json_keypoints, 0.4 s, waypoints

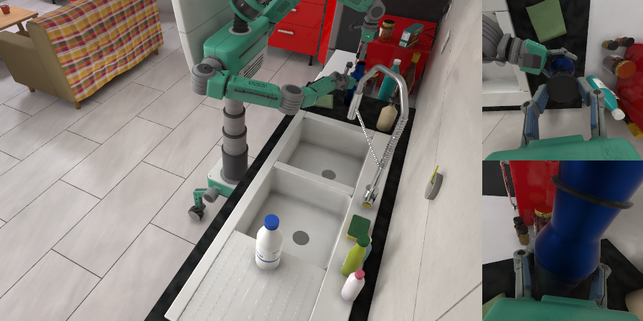R 558 335 196, 43 84 -33, 89 -46 1, 69. L 542 320 345, 0 0 -100, -18 98 0, 49. Base. Camera 711 -1262 1109, -33 62 -71, 89 46 0
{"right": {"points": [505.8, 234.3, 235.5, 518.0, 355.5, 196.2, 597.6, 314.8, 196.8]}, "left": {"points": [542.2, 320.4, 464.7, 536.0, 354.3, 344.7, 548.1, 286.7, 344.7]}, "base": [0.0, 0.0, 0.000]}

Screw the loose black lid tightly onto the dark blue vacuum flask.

{"right": {"points": [506.0, 234.4, 234.8, 522.2, 353.6, 195.7, 593.2, 317.2, 195.9]}, "left": {"points": [551.2, 319.6, 440.4, 546.4, 348.6, 320.4, 556.8, 290.6, 320.4]}}
